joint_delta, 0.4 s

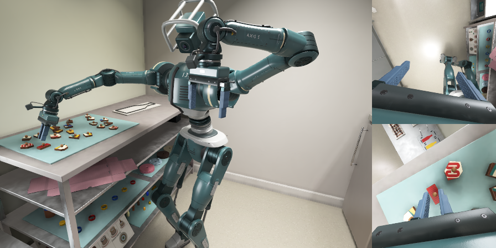R joints 90 46 -106 58 -82 52 3, 653 -388 922, 40 6 -92, 15 -99 0, 22. L joints 9 120 11 114 126 -95 27, 318 375 1180, 0 0 -100, 0 -100 0, 110. Torso joints 413. Base. Camera 756 786 1335, -62 -71 -32, -76 65 3

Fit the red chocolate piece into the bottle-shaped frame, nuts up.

R479491501486500482496500 B500500500
